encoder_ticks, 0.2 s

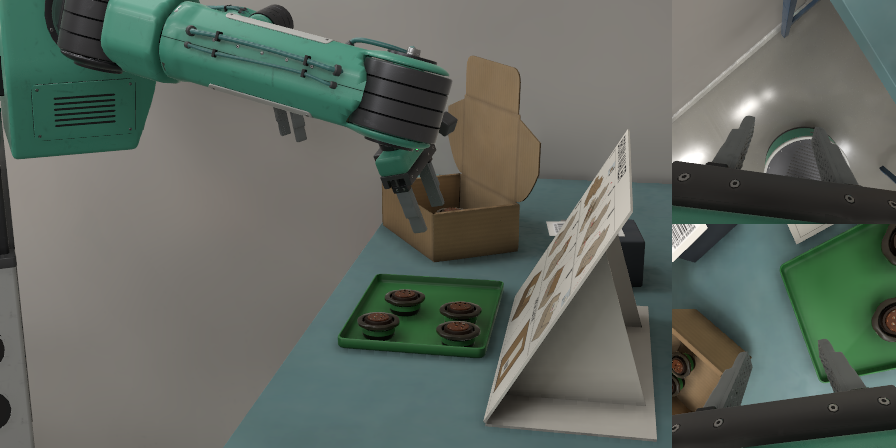R joints 75 45 -93 119 -127 78 -56, 545 -169 1001, 36 1 -93, -66 -70 -26, 70. L joints 45 69 -53 123 65 -86 57, 492 361 1026, 19 2 -98, 15 -99 0, 60. Torso joints 765. Base. Camera -114 -1681 1475, 31 91 -29, 95 -33 -2
2899,2564,987,3407,599,2935,1415,70,2555,2838,1443,3448,2787,1069,2699,60,765,0,0,2048

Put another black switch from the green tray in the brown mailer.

2874,2647,974,3468,566,2910,1407,73,2555,2837,1443,3448,2786,1068,2700,60,765,0,0,2048
